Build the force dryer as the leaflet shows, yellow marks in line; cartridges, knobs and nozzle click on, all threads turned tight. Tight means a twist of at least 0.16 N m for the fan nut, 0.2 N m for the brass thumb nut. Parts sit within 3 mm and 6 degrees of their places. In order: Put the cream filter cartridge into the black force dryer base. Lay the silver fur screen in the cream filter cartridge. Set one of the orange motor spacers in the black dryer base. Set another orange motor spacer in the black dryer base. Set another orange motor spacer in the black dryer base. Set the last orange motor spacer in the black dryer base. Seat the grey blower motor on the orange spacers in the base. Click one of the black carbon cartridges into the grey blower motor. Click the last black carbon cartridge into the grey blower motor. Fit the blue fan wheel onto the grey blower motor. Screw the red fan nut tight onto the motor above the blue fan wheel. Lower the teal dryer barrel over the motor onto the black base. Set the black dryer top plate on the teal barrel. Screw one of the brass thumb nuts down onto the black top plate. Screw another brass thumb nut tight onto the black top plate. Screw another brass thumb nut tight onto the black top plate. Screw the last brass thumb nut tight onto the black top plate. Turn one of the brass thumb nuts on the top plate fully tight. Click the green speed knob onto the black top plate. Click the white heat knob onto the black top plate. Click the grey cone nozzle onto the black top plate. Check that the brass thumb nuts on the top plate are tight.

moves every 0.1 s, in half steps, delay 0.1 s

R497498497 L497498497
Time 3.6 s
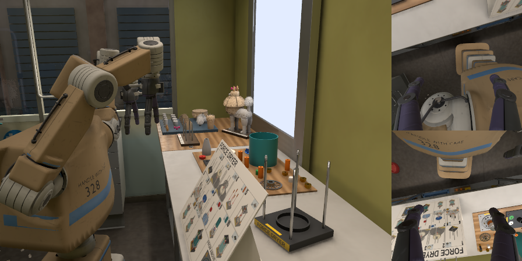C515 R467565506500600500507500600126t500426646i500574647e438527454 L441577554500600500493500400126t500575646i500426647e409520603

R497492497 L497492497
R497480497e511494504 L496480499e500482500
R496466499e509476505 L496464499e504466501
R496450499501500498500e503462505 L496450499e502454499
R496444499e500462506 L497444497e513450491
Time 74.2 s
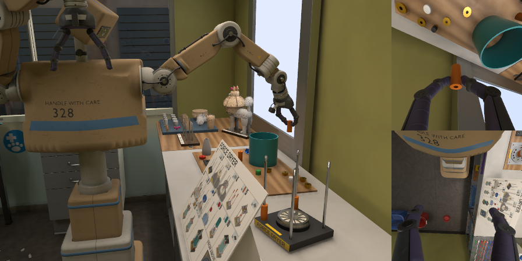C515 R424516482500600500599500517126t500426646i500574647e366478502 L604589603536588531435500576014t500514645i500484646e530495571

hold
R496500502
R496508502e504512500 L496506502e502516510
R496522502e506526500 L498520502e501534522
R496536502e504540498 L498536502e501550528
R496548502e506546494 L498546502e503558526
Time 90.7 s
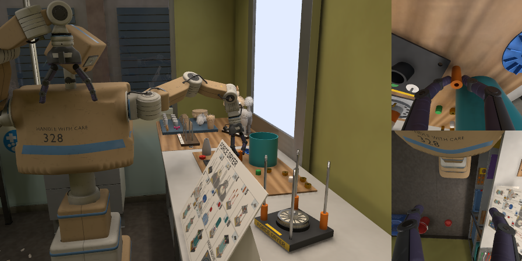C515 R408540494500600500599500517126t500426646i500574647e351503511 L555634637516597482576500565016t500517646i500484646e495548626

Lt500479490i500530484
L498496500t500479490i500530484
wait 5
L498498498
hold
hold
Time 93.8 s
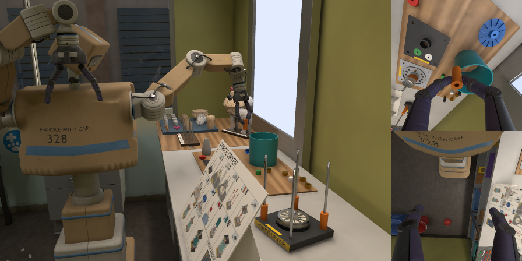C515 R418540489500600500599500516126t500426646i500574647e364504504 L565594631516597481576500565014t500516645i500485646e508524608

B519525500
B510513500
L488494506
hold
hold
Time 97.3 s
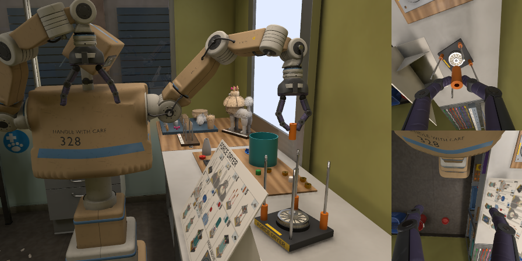C515 R427540483500600500599500517126t500426646i500574647e370503500 L576567494498597477599499489014t500516645i500485646e524508538

L477496397496518498500
L477496401498518500500
L486496438498512500500
L495494480
L498492502
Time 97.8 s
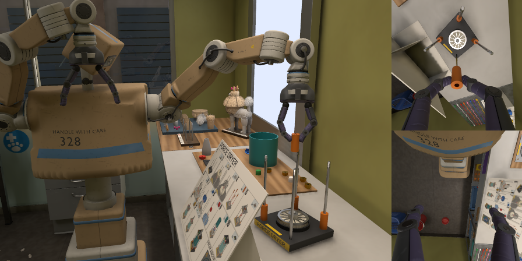C515 R427540482500600500599500517126t500426646i500574647e370503500 L571568472495597478597500475014t500516645i500485646e522514523

hold
hold
R496494500 L496498502
R496486502e504492500 Le504494502
R496478504e504480504 Le508486504
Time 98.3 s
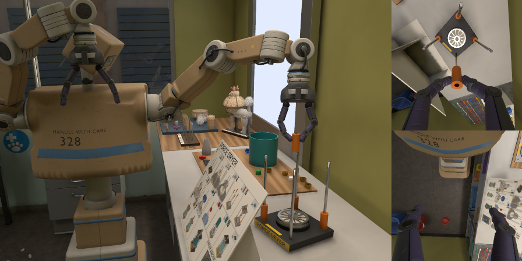C515 R427540483500600500599500517126t500426646i500574647e370502501 L571567472495597477597499475014t500516645i500485646e522513524

R496470504e504472502 L498496504e510480506
R496466502e506472498 Le512478506
R496462502e506466500 Le514474508
R496460502e504460504 L496498502e516474507
R496460502e504462502 Le516474507
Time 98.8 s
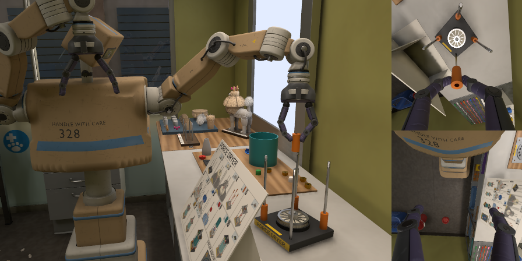C515 R427531483500600500599500517126t500426646i500574647e370493502 L571567472495597477597499475014t500516645i500485646e525505527

R496458502e506464500 Le516476505
R496464502e506470498 L496496502e514480504
R496468502e504470502 Le512482504
R496474502e504478502 Le510486502
R496480502e506486500 L496494504t500479490i500529486
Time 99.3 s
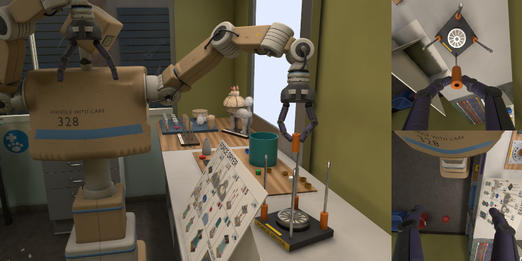C515 R427522483500600500599500517126t500426646i500574647e370483503 L571567472495597477597499475014t500516645i500485646e528499530

R496488502e506496498
hold
hold
L496496494
L489498460500508498500
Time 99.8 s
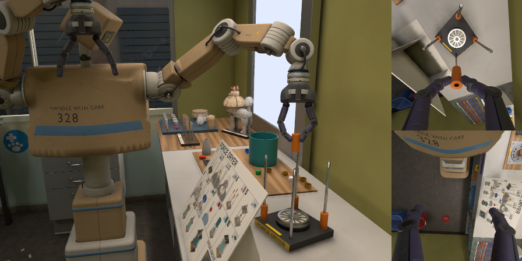C515 R427520483500600500599500517126t500426646i500574647e370482503 L571567472495597477597499475014t500515645i500485646e529498530

L482504427500514498500
L482524435500512500500
L489538464500506500500
L496526492498502500500
L496506502
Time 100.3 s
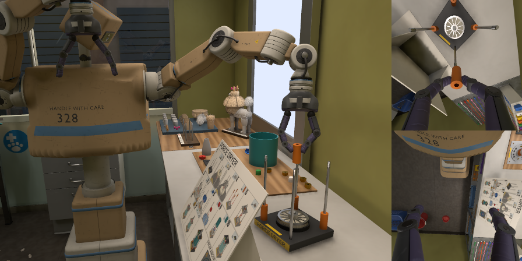C515 R427520482500600500599500517126t500426646i500574647e370482503 L569573459494597478595499467014t500515645i500485646e527505518

hold
hold
hold
hold
hold
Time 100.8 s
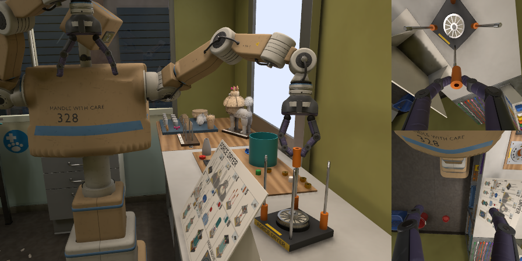C515 R427520483500600500599500517126t500426646i500574647e370482503 L569574459493597477595499467014t500515645i500485646e527505519

L496496506
hold
hold
hold
L494504502500502502500
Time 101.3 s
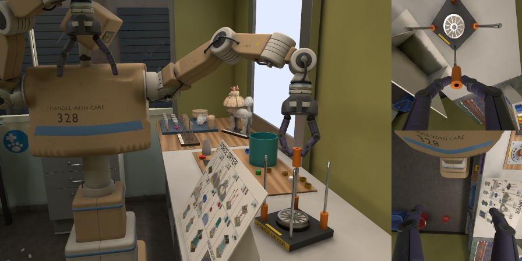C515 R427520483500600500599500517126t500426646i500574647e370482503 L569574459493597477595499467014t500515645i500485646e527505519

L492510504500504504500
L494514504
L494514504
L496508504
hold
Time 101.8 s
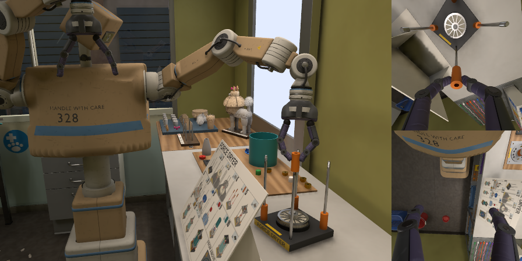C515 R428520483500600500599500517126t500426646i500574647e370482503 L568577459491597477594501466014t500515645i500485646e528507519

hold
hold
L496518502
L496544504496500502500
L498568506486500504500
L500580508474500509500
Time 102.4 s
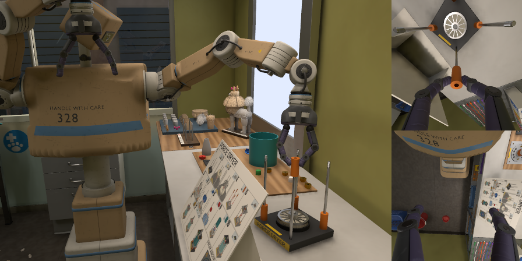C515 R427520483500600500599500517126t500426646i500574647e370482503 L568584459490596475594501466014t500515645i500485646e532510523

L500582508470500511500
L498586506470500509500
L498586504480500505500i500530484
L498582504
L498584502
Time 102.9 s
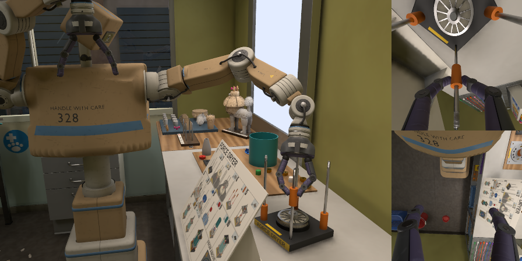C515 R428520483500600500599500516126t500426646i500574647e370482503 L568607460483589457594501465014t500515645i500484646e542524533

L498580502
L498548504
L498514504
hold
L498494502500498500500
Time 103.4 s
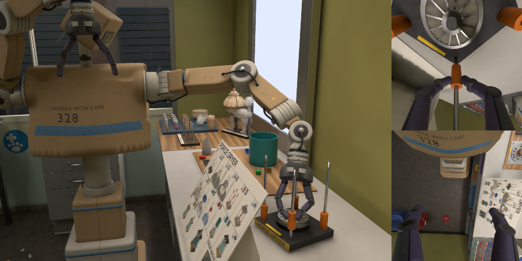C515 R427520483500600500599500517126t500426646i500574647e370482503 L568621460483589457594500465014t500515645i500484646e543531531

hold
hold
R496500502
R496504502
R496510502e506516496 Le500506498
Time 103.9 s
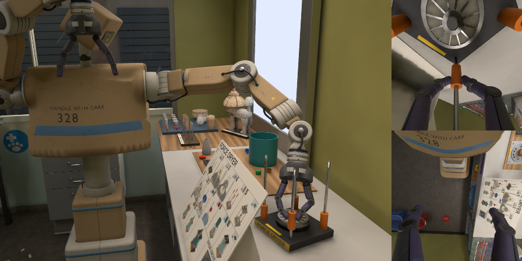C515 R427521483500600500599500516126t500426646i500574647e370482503 L568621460484589457594501466014t500515645i500484646e543531530

R496518502e506528494 Le500510502
R496526504e506536494 L498492502e500514504
R496530502e506542492 Le500516504
R496534502e506546492 Le498516504
R496538502e506548492 Le498518504
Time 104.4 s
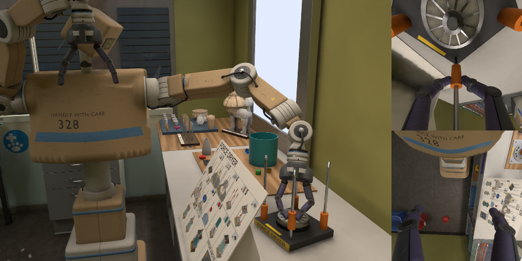C515 R427528483500600500599500516126t500426646i500574647e370490502 L568621460484589457594501466014t500515645i500484646e543534532

R496538504e506546494 Le498520502
R496538504e508548492 L498494502e498520502
R496534502e506544492 Le496518500
R496530502e506538494 Le496516500
R496524502e506530496 L498496502e498516498
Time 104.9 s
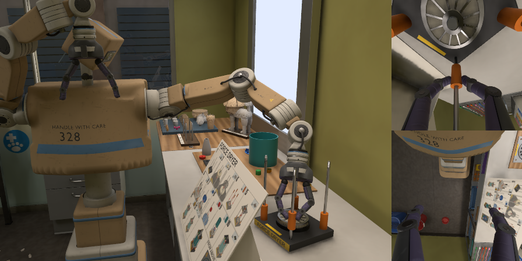C515 R427538483500600500599500517126t500426646i500574647e370500501 L568621460484589457594501466014t500515645i500484646e542538534

R496516504e506522496 Le498512498
R496508504e506516492
hold
hold
hold
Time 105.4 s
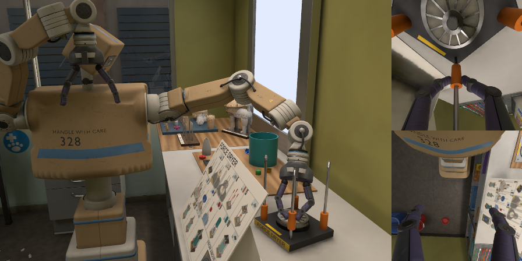C515 R427540483500600500599500517126t500426646i500574647e370503500 L568621460484589457594501466014t500515645i500484646e542540534

L498520504
L498542504
L500546502
L500534502
L498516504
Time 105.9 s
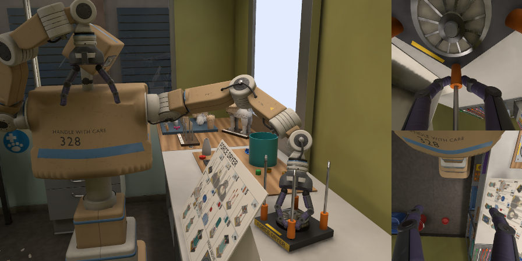C515 R427540483500600500599500517126t500426646i500574647e370503500 L568629460483589457594501466014t500515645i500484646e543544533

hold
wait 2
L500498504t500490496i500517494
Lt500501500i500501500
L500498502t500502500i500498500
L500492502500498500500t500504500i500497500
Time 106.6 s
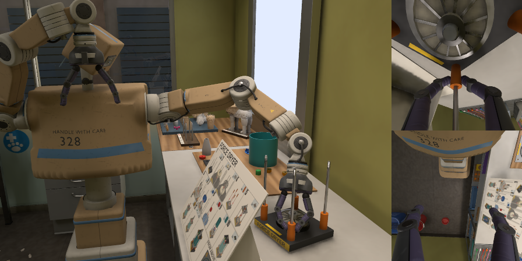C515 R427540483500600500599500517126t500426646i500574647e370503500 L569629460484589456594501466017t500516645i500482647e543545533

L498464504504486498500t500507500i500495499
L494432506510470496500t500503500i500499499
L491404518514454496500t500513501i500488499
L493394536518444497500t500520501i500480500
L498402556520442499500i500482500
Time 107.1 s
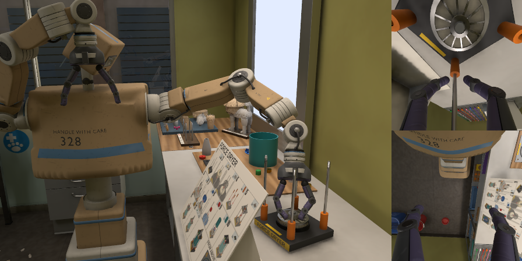C515 R427540483500600500599500517126t500426646i500574647e370503500 L569616462496592460599500490035t500526646i500474646e541533538

L500406568522438501500t500512500
L500412576522438505500
L499414578520438507500
L495418582520436509500
L493424584520436511500e462448495
